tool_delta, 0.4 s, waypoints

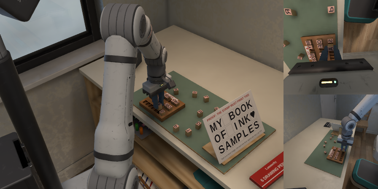R 5 805 950, 0 100 0, -78 0 -63, 18. Camera 876, -5 62 78, 100 8 0

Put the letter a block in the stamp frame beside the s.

R498499516500500500482
